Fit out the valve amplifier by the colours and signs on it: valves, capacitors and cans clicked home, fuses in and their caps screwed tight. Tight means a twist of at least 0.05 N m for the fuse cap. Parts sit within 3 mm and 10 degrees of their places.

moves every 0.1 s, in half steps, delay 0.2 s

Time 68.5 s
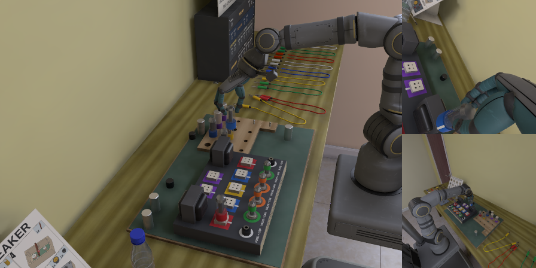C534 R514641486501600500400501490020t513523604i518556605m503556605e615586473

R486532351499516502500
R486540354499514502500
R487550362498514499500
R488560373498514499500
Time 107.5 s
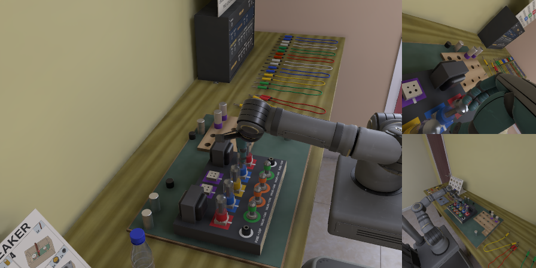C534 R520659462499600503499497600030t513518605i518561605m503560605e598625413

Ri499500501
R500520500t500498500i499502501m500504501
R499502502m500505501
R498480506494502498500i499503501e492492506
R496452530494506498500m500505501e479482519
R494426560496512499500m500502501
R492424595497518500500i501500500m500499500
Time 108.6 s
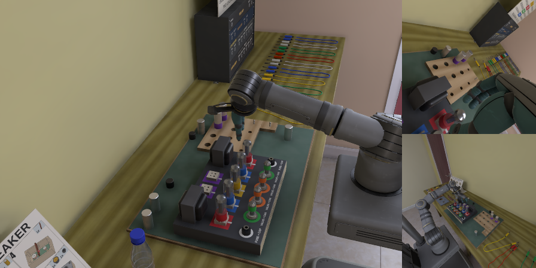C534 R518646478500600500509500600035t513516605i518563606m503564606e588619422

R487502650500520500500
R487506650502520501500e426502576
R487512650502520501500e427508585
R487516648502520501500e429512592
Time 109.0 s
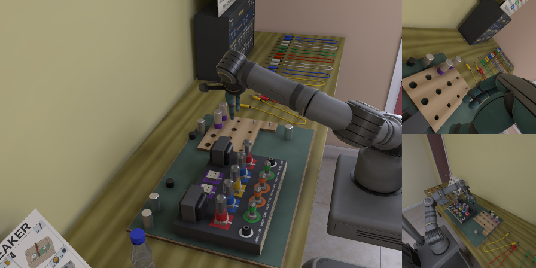C534 R516646501501600500521500598035t513516605i518563606m503563606e576618433

R487520648500520500500e434516601
R487526648499522502500
R488532646499522502500
R488540646500522503500
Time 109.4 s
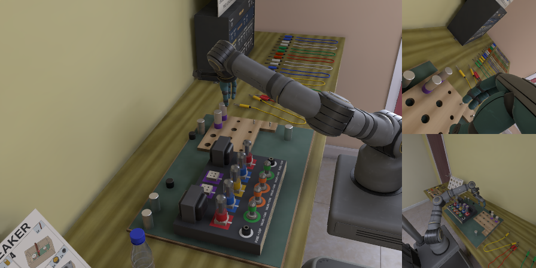C534 R514648521501600500530500595035t513516605i518563606m503563606e568619444

R489548642502520501500
R490560632502520501500
R491570617500520500500
R493574587500516500500
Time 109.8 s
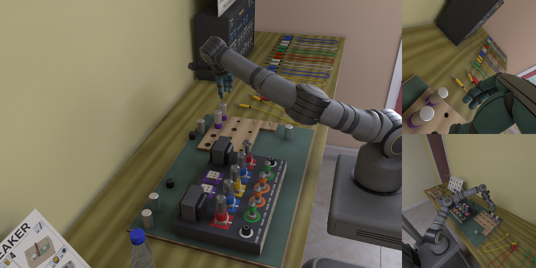C534 R512654543500600500541500591035t513516605i518563606m503563606e560623463

R497568557502512501500
R498548527500508503500
hold
hold
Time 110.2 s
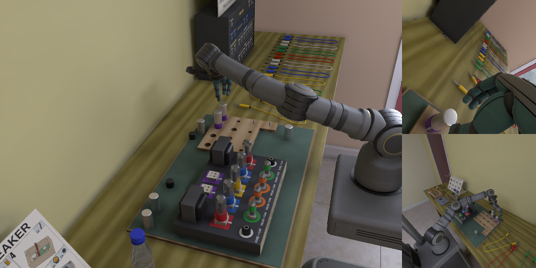C534 R510666557500600500550500587035t513516605i518563606m503563606e557632481

R500502503
hold
hold
hold
Re503492503
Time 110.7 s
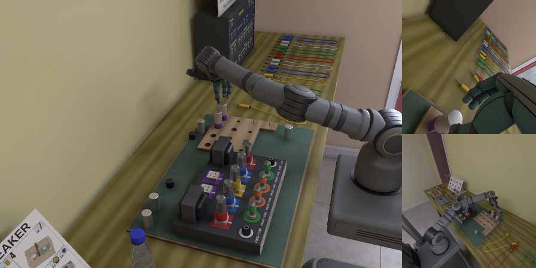C534 R510667557500600500550500586035t513516605i518563606m503563606e557632481

Re509478505
Re514468509
Re515464513
R500500500e517464517
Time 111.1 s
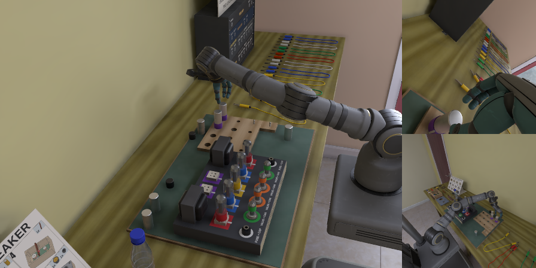C534 R510667558500600500550500586035t513516605i518563606m503563606e557631481

Re520464519
Re521466522
Re519470524
Re520474527
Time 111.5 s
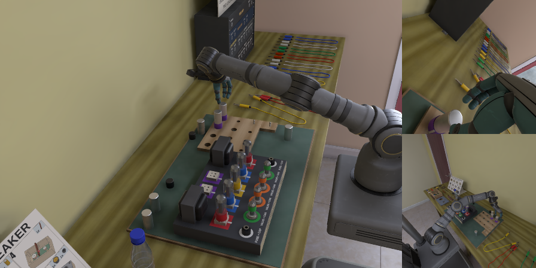C534 R510668557500600500550500586035t513516605i518563606m503563606e560626484

Re520478529
Re521480531
hold
hold
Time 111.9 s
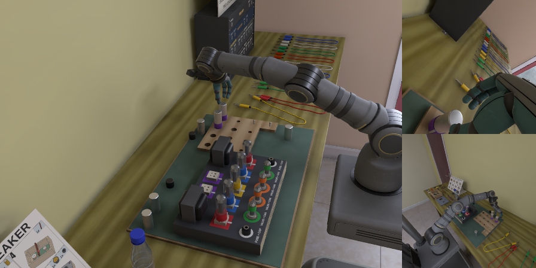C534 R510668557500600500550500586035t513516605i518563606m503563606e563621488

hold
hold
hold
R500502500
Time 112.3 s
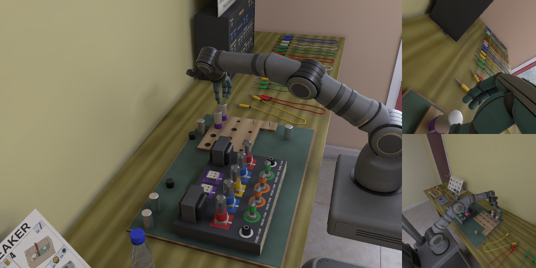C534 R510667557499600500550500586035t513516605i518563606m503563606e565620490

R502514501
R502528501t500503500i500496500m500496500
R503540500500500497500t500505500i500494500m500494500
R503542500t500505500i500494500
R502532501t500505500i500494500m500494500
R502518501t500505500i500494500m500494500
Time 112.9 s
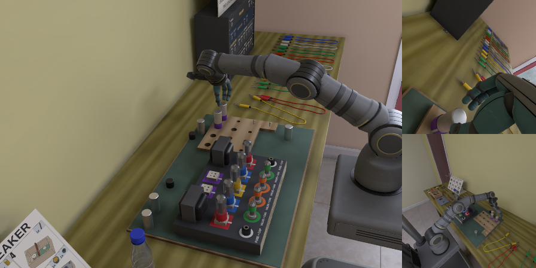C534 R510671557500600500550500586030t513518605i518560606m503560606e565620490

Rt500503500m500494500
Rt500503499i500497499m500499499
Rt500508498i499496498m500499499
Rt501512496i499494497m500498498
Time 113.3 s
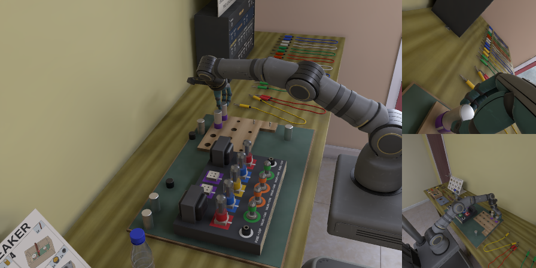C534 R511674558501600500550500586022t513520605i518555606m503555606e564621490

Rt501512497i499493498
Ri500492498m500496498
R500498500
R500478500500498500500
R501454498500492500500
R499422494500478500500
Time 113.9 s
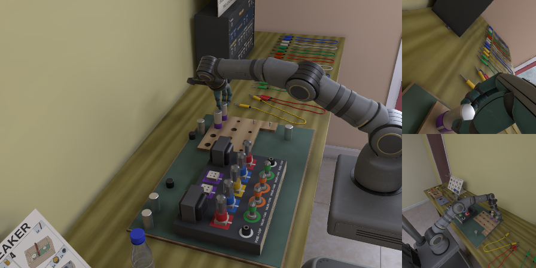C534 R511674557501600500550500586020t513522604i518554605m503555605e565621490

R499402486500464500500
R496392471500454500500
R495392456500448500500t500509498i499496499m501496499
R491400438500446500500t500508498i499497499
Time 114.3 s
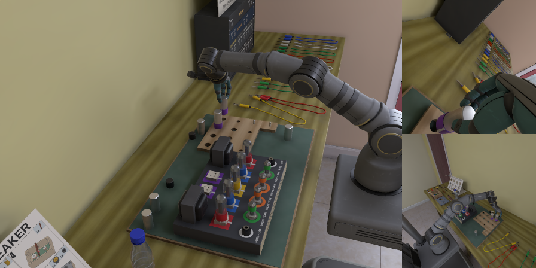C534 R510665557501600500542500591019t513522604i518553605m503555605e567616488

R489410426499446502500
R486428410500446500500
R485446399498446499500
R484468391498446499500
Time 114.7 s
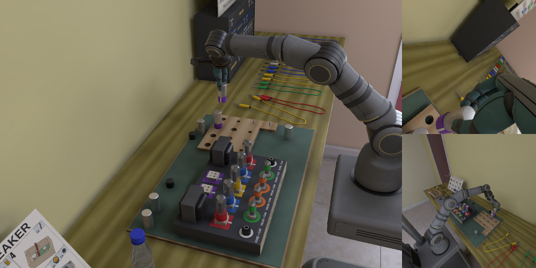C534 R509649548500600500515500599020t513522604i518553605m503556605e575604482

R484484385498446499500
R483494382499446502500
R482498381499446502500
R482498381499446502500
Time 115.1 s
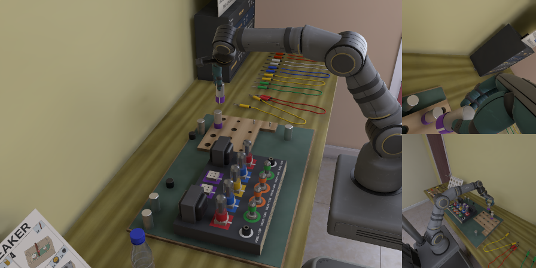C534 R507643532501600500486500599020t513522604i518553605m503556605e585596475

R482500381498446499500
R483500382498446499500
R483500382498446499500
R483500382500446500500
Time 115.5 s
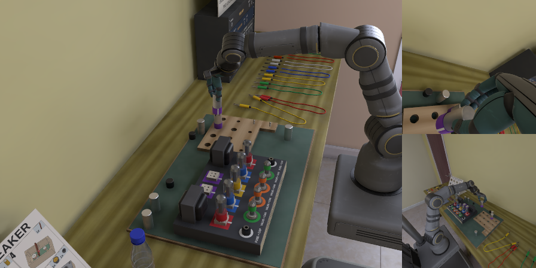C534 R504642513500600500458500591020t513522604i518553605m503556605e593592471

R482502381500446500500
R481506383499446502500t499508499
R482510384497446500500
R482514384497446500500
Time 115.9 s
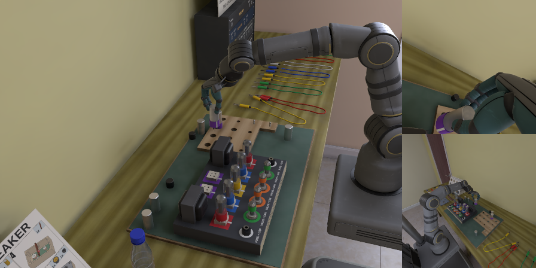C534 R501643494501600501433500574020t513522604i518553605m503556605e598590469

R484518385498446499500
R482524387500446500500
R482532387500446500500
R484544391499446502500
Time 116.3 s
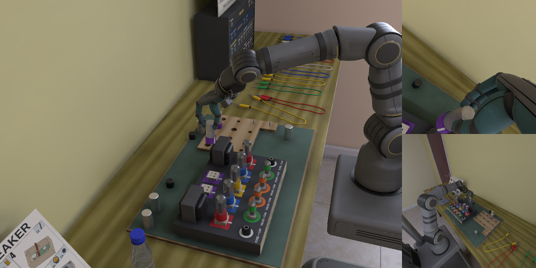C534 R498645476501600500415500552020t512522605i518553605m503556605e600589468

R486554400497448500500
R489560423497452500500
R492560447497460500500t500509497
R496544473500474500500t501510497i500496499m500495498
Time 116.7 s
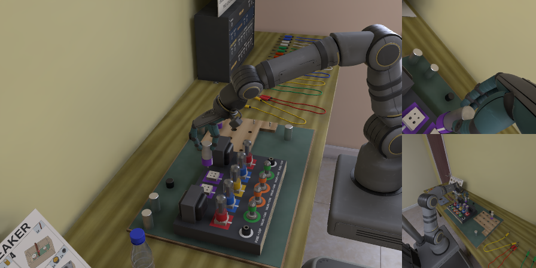C534 R495652457500600500402500522020t512522605i518553605m503556605e597590466

R499524489
hold
hold
hold
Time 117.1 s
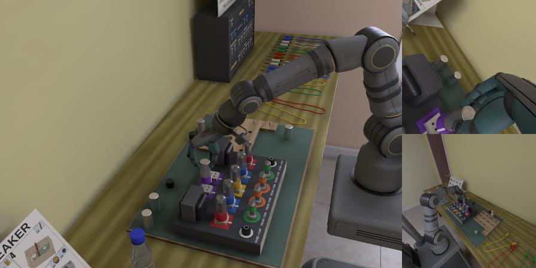C534 R495658452500600500400500508019t513522604i518553605m503556605e595591466

hold
R497504500502504501500
R495508496503508503500
R495512496503508503500
R497514497503506503500
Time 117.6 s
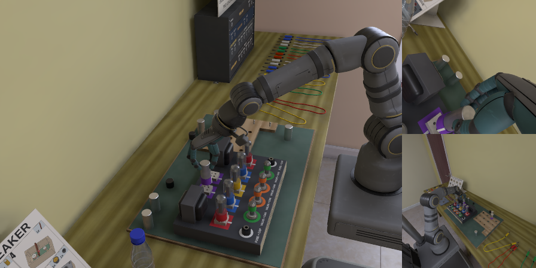C534 R495659451500600500400500508019t513522604i518553605m503556605e595591466

R500514500
R500516503
R500516503
R500518503
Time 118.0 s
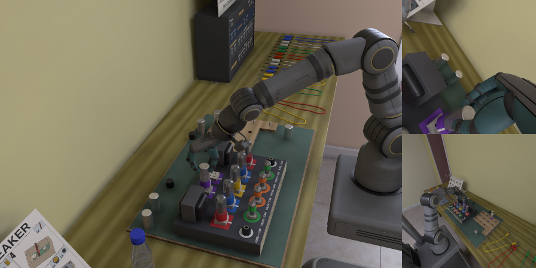C534 R494661451499600502401499511019t513522604i518553605m503556605e594591465

Rt500511498i500495499m501494499
hold
hold
Rm500494498
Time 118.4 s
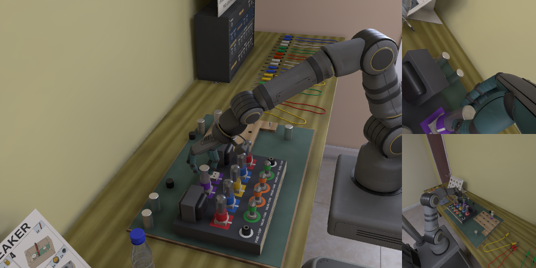C534 R494663451499600502401498511019t513523604i518553605m503556605e594591465

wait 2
R500506503t500505498i500498499m501497499
R500504503t500501500i500501500m501500500
R500502503t500499500m500501500
Rt500499500i500502500m500502500
R500500500t500498500i500502500m500503500
R500494500t500497500i500503500m500503500
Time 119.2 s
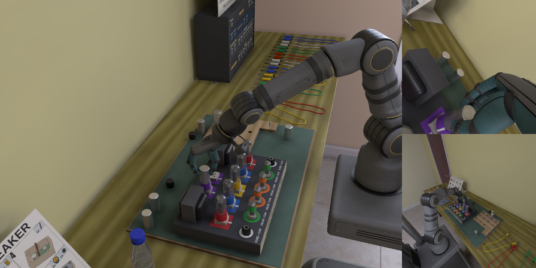C534 R494663451499600502401499511022t513521605i518554605m503557605e594592465

R499470502496500499500t500494500i500508500m500506500
R503448503494500498500t500498500i499504500m500501500
R522452505i499503500m500501500
R540470505t499501500
R539496503
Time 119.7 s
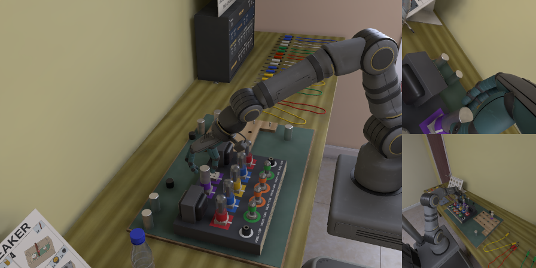C534 R494660451500600501401499511032t513517605i518560605m503562605e594591465

R526510503
R509518502
R503520503
R502520501
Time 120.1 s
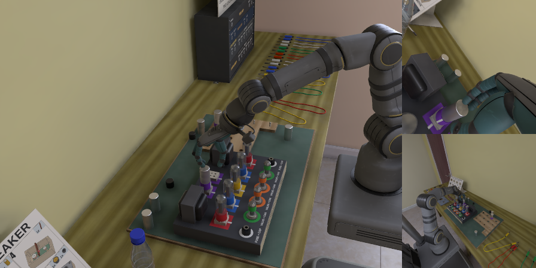C534 R499657451500600500401500511030t513518605i518560605m503561605e600589466

R502524501i500501500
R500528503
R499530502
R500526503
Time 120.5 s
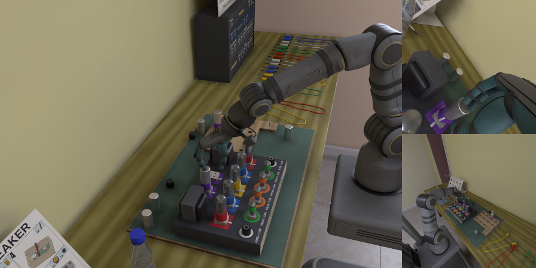C534 R500659451499600500401499511030t512518605i518560605m503560605e600589466

Ri500502501
hold
R502524501499500494500i500503502m501502502
hold
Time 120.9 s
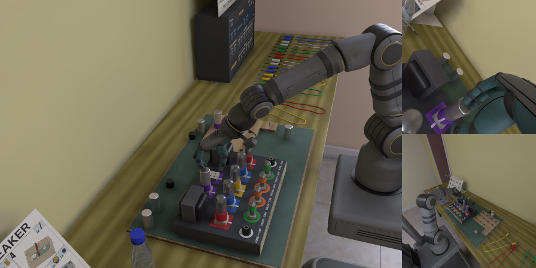C534 R499660451497600500401497511029t512518605i518559604m503560604e599589466

Ri500504502m501503502
R502522501t500498500i500506501m500505501
R502504501i500507501m500506501
R501482508501496493500i501508501
R502458538502486494500m500505501
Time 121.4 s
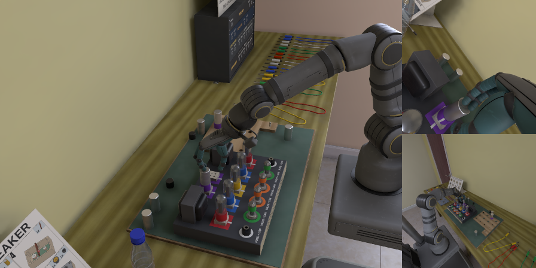C534 R499660451497600499401497511031t512517605i518560605m504561605e600589466

R503440575500474497500i500506501
R508440613498464499500i500499500m500499500
R508456634500460500500i499496499m500497499
R508476647500458500500
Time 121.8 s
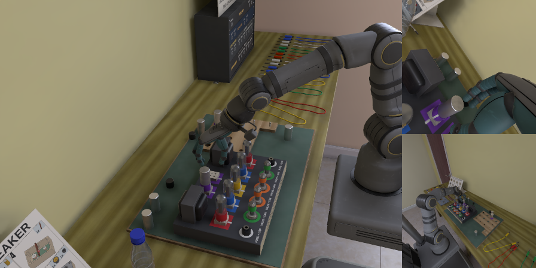C534 R500654457500600500400500503038t512516605i518567607m504566606e602589469

R509490653502456501500
R510500654499456502500
R509504655499456502500
R510508654499456502500
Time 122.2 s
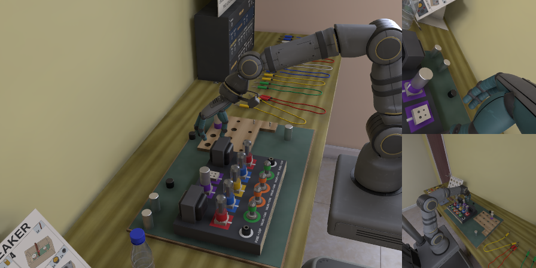C534 R501650480501600500402501481035t512516605i517563605m504563605e601589474

R509512653500456503500
R510518654500456503500
R510522654502456501500
R510530651500456500500
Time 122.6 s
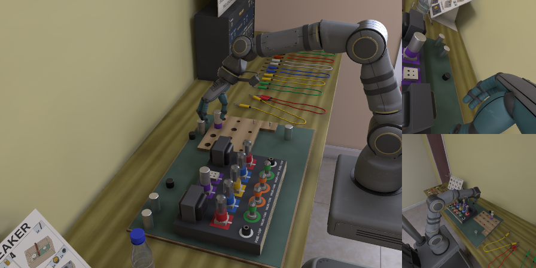C534 R503651503500600499409500459035t512516605i517563605m504563605e593593484

R510536648500458500500
R509548643500458500500
R510556633502460501500
R509564601502466501500
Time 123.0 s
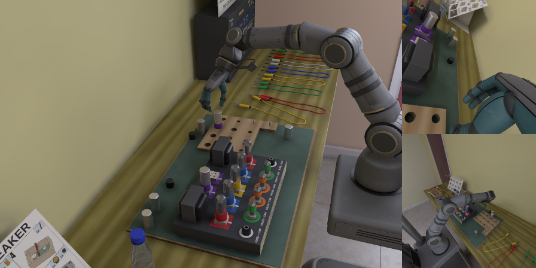C534 R504656527500600499421500439035t512516605i517563605m504563605e582606500

R508562566502472501500
R505546535
hold
hold
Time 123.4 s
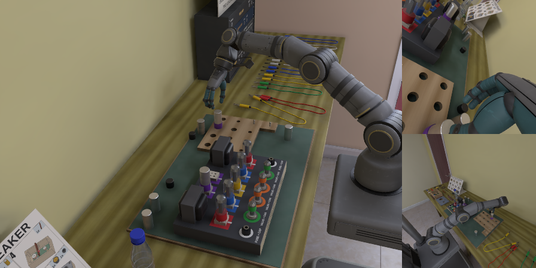C534 R505665543500600500434500425035t512516605i517563605m504563605e576623511

hold
hold
hold
R500514500
R500528500t500503500i500497500m500498500
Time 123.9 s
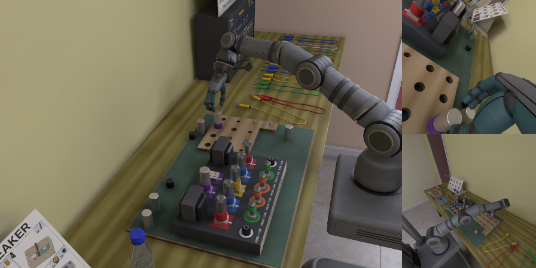C534 R505668544500600500435500424035t512516605i517563605m504563605e576625512

R501540498t500505500i500495500m500496500
R501542498i500495500m500496500
R501530498t500505500i500495500m500496500
R500518500t500505500i500495500m500496500
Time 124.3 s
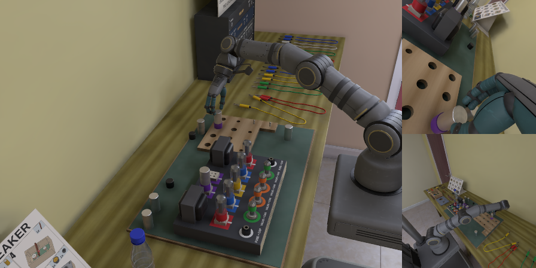C534 R506673544500600500435500424028t512519605i517559605m504560605e576624511

Rt500505500i500495500m500496500
Rt500499500i501500500m500496500
Rm500496500
Rt501503499i500497499m499500500
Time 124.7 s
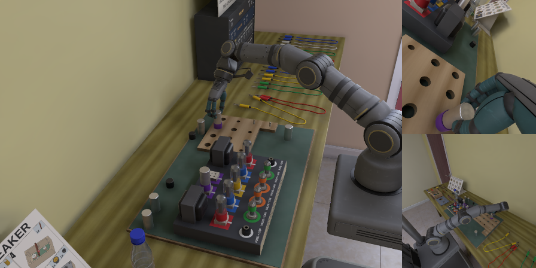C534 R506675544500600500435500424023t512521605i517557606m504556605e576624511

Rt501509498i499493499
Rt501511498i499492499m500500499
R502498501500502500500m500498499
R502496501500514500500i500493498
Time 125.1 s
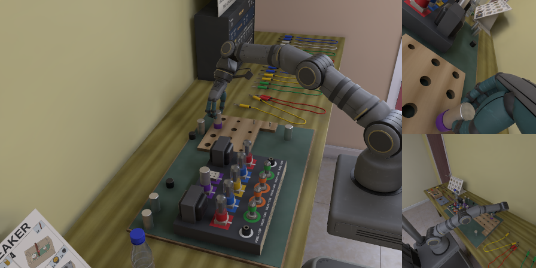C534 R505675544500600500435500424022t512521604i518556606m503556605e576624511

R503494503500534500500
R503494503500566500500
R502494501500594500500
R501496498500614500500
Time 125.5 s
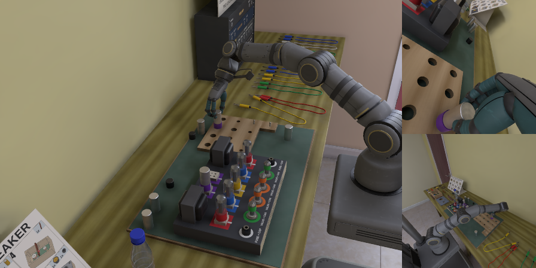C534 R506675544500600500425500434021t512522605i518556606m503555605e579618509

R503498500500622500500t501510498i499492498
R504498498500626500500t501512497m501498499
R503500500500622500500i499491497
R500502500500604500500
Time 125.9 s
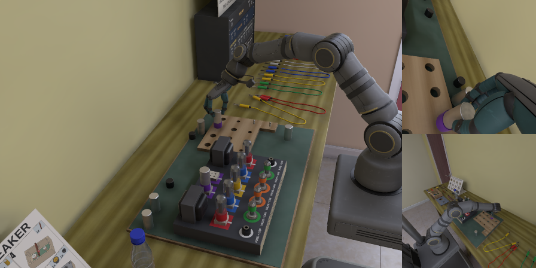C534 R506674544500600500400500491021t512522605i518556606m503555605e585603498

R496504502502580501500t500509498i500493498
R495504503502548501500t500503500i500498500m500499500
Rt500499500i500501500m500501500
R499500502500510500500t500499500i500502500
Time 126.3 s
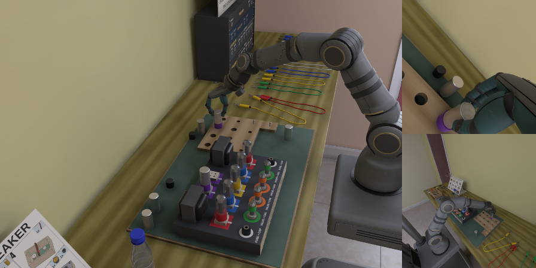C534 R506675544500600499407500536021t512522605i518556605m504555605e585599489

Rt501498500i500502500m500502500
Rt500498500i500502500m500503500
Rt500495500i500506500m500506500
Rt500494500i500506500m500506501
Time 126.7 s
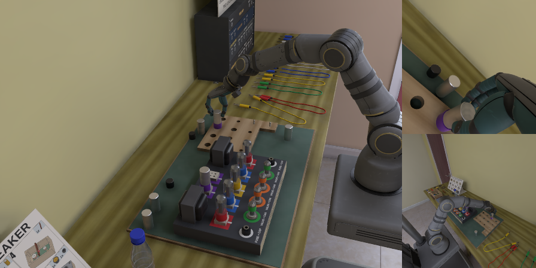C534 R505675544500600500410500543025t512520605i518558606m504557605e584599487

Rt501496500
hold
Rm500501500
hold
hold
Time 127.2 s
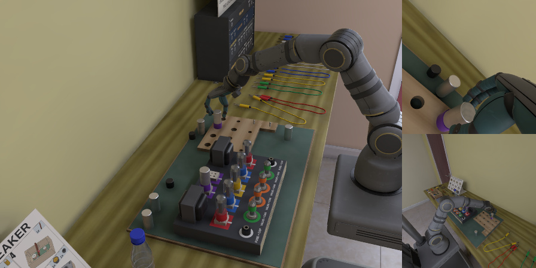C534 R505675544500600499410500543036t513515605i518564606m504564606e584599487

hold
R500500500500498500500
R503500500500484500500
R504500498500466500500
R504500501500444500500
R502498501499426502500
R502498501499414502500
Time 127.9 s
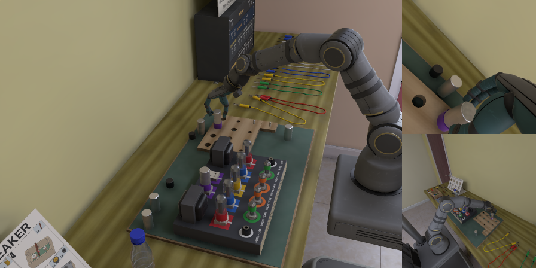C534 R506675544500600500407500537037t513515605i518564606m504564605e585599488

R502498501499408502500
R500498503500406503500
R500500503500408503500t500504500i500496500m500497500
R499500502499418502500t500506500i500494500m500495500
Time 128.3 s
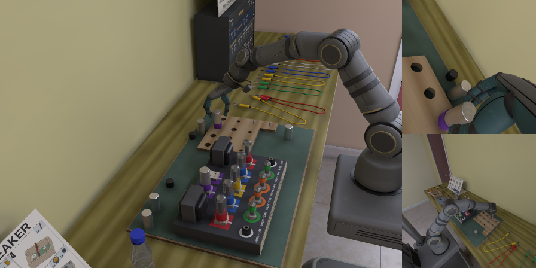C534 R506675543501600500400501495037t513515605i518564606m504564605e586603498

R497500500499434502500t500506500i500494500m500495500
R498500499500456500500t500506500i500493500m500495500
Rt500505500i500493500m500494500
Rt500505500i500493500m500495500
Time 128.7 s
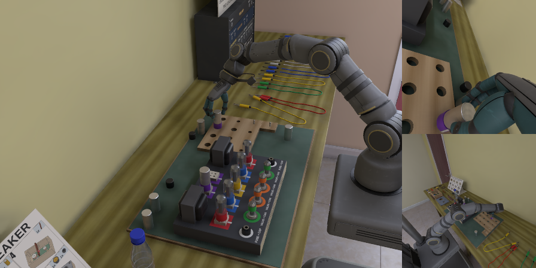C534 R506675544500600500413500452027t513519605i518559606m504560605e582612507

Rt500500499i500498499
Rt500506498i500495498m500499499
Rt501511497i499493498m500498499
Rt501515497i499492498
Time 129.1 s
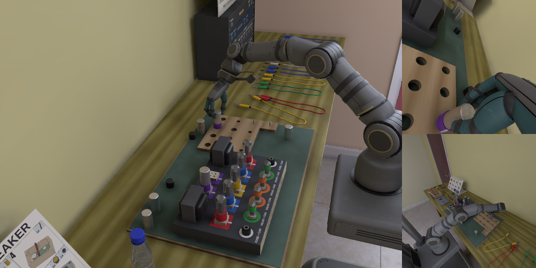C534 R505675543500600500418500443022t513520605i518555606m504555606e581614508

Rm500497499
R500496500t501513497
R500478500500502500500t501512497
R500454497500506500500i500491497m500496498
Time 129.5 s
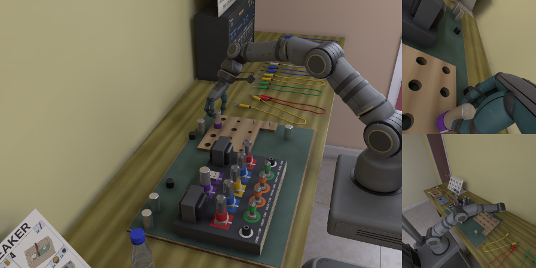C534 R505675543500600500418500443020t513522605i518555606m503556606e581614508

R500424482500518500500
R496402461500532500500e524434442
R494394432500542500500e536414418
R493398408500548500500e546412403
